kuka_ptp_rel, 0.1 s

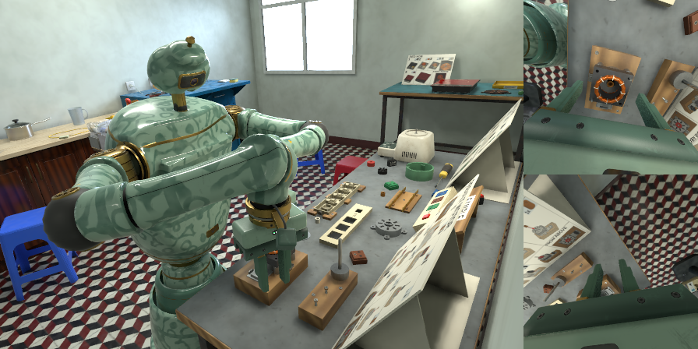R joints 113 46 -87 87 -128 127 27, 563 -283 200, -1 -1 -100, -51 -86 1, 30. L joints 98 3 -81 96 128 -122 37, 430 -60 121, 0 -1 -100, 99 -13 0, 96. Torso joints 230. Base. Camera 807 -653 581, -51 76 -39, 85 53 -8

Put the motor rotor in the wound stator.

R: PTP_REL {A1 0.05, A2 -1.53, A3 -0.38, A4 -2.59, A5 -0.05, A6 -0.26, A7 -0.96}
L: PTP_REL {A1 1.45, A2 4.58, A3 0.18, A4 3.92, A5 2.30, A6 -0.20, A7 -0.25}
